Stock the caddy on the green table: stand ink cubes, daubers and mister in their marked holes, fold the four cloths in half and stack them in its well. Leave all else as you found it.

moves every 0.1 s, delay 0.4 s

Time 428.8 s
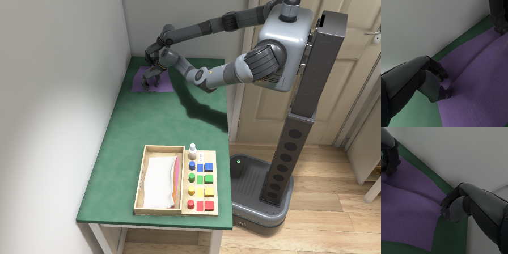C546 R452752624501600500400501502000t517546621i525558624m506557624r487553621e560679608 L453757579498600500600502506031t516477623i526430624m506430624r485429621e524693503

L500494500t499497499m500501500r500505500
L500496500500501500500t499492499i500503500m500502500
L500498501t499498500m500502500r500502500
L499500501t500498500i500501500m500501500r500502500
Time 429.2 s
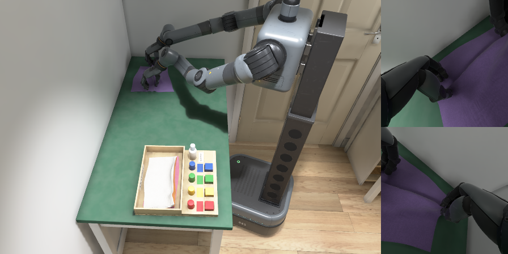C546 R452753624501600500400501502000t517546621i525558624m506557624r487553621e560679608 L453755579498600500600502506030t518476623i526430624m506430624r485429621e524693503

L499501500t501490497i500505499m500504499r500500501
L500502500t500502500i500499500m500499500r500500501
L500503500t500495499i500503500m500502500r500503500
L500502500t499506502i500499501m500500501r500500499
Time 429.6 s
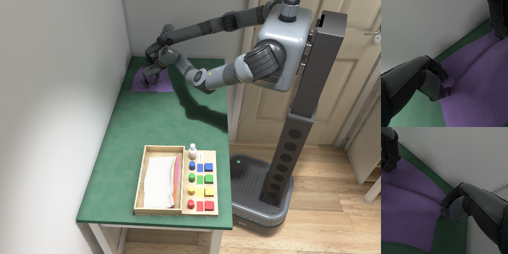C546 R452753624501600500400501502000t517546621i525558624m506557624r487553621e560679608 L452754579498600500600502505023t517471623i525432624m506432624r486434621e523693502

Lt500499500i500501500m500501500r500503499
L500501500t501491498i500505499m500503499r500503500
Lt500503501i500500501m500500501r500498500
L500500500m500499501
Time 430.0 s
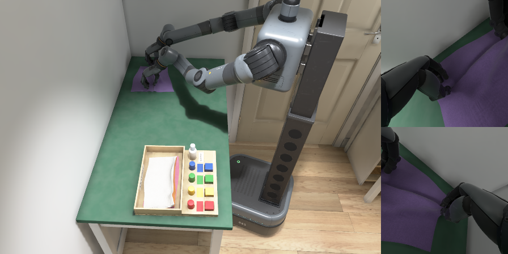C546 R452753624501600500400501502000t517546621i525558624m506557624r487553621e560679608 L452754579498600500600502505019t517469622i525434624m506433624r486434622e524693503

Lt499509502i500497501
Lt500504501
Lt500501500
hold
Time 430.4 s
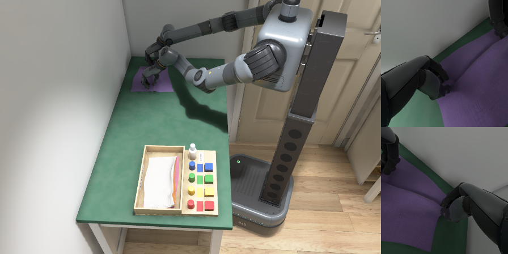C546 R452753624501600500400501502000t517546621i525558624m506557624r487553621e560679608 L452755579498600500600502505013t517465622i525437624m506435624r486437621e524693503

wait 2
L500501500
L500502500
L500503500
L500503500
hold
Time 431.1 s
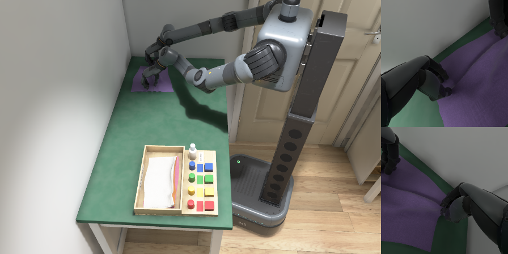C546 R452753624501600500400501502000t517546621i525558624m506557624r487553621e560679608 L452755579498600500600502505023t517473624i525434625m506434625r486433621e524693503

L500501500
hold
hold
hold
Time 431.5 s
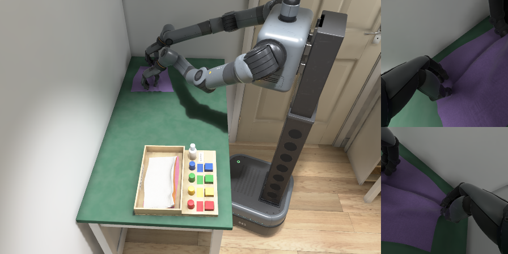C546 R452753624501600500400501502000t517546621i525558624m506557624r487553621e560679608 L452756579498600500600502505023t517473624i525434625m506434625r486433621e524693503

L501501500
L501503499
L500505499
L500506499
hold
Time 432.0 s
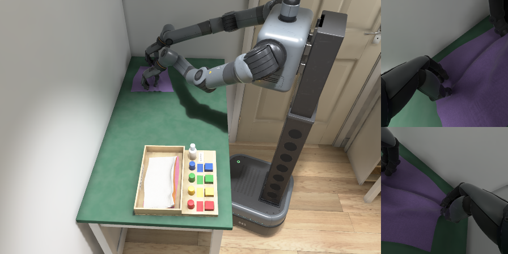C546 R452753624501600500400501502000t517546621i525558624m506557624r487553621e560679608 L452756579498600500600502505023t517473624i525434625m506434625r486433621e524693503

Lm500501499
hold
hold
hold
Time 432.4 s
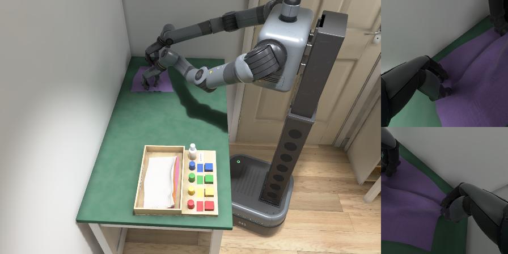C546 R452752624501600500400501502000t517546621i525558624m506557624r487553621e560679608 L452757579498600500600502505023t517472623i525434625m506433625r486433621e524693504

Li500501499
hold
hold
hold
Li500499501
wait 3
L499505499500499499500
Lt501501501
L500505499500500500500
Lt501500501
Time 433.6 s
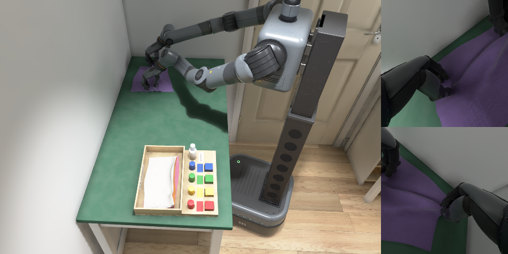C546 R452752624501600500400501502000t517546621i525558624m506557624r487553621e560679608 L452757579498600500600502505021t516472623i525434625m506434624r486433621e524693504

hold
Lt501497500i500501500r500505500
Lt501493498i500504499m500501500r501507500
Lt501492498i500505499
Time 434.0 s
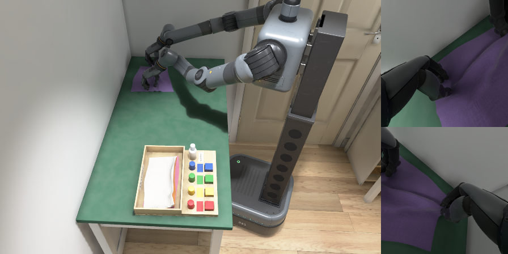C546 R452752624501600500400501502000t517546621i525558624m506557624r487553621e560679608 L452757579499600501600501506021t516472624i525435625m506434624r486433621e524693504

Lt501494498i500503499
Lt502491498i500503499m500502500
Lt502487497i500504499
Lt502486496i500505499m500503499
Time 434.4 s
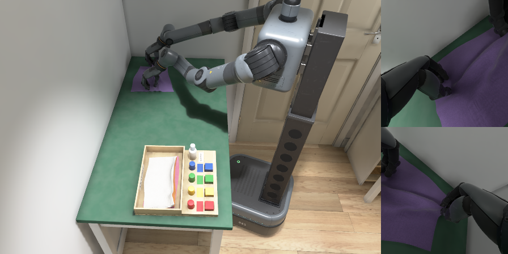C546 R452752624501600500400501502000t517546621i525558624m506557624r487553621e560679608 L452757579499600501600501505019t516471624i525437624m506435624r486439621e524693504

L498506498r500501500
Lt501491497i500504499m500503499
hold
Lr500501500
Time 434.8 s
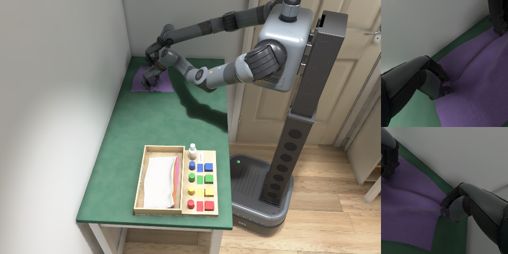C546 R452752624501600500400501502000t517546621i525558624m506557624r487553621e560679608 L453757580499600501600501505011t516466623i525441623m506437624r486440621e524693504

L500505499t501495499
Lt500497500i500502500m500500501r500502500
Lt500498500i500501500
Lt500500501
Lt500501501i500500501r500501500
Lt500503501i500499501m500499501r500501500
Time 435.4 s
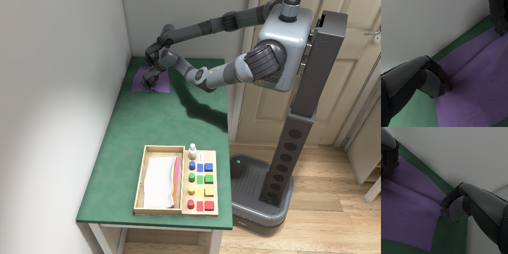C546 R452752624501600500400501502000t517546621i525558624m506557624r487553621e560679608 L452757579498600501600502506001t517459621i524443623m506440623r486442621e524693504

Lr500502500
Lt500503501
Lt500504501i500498501
L500501500
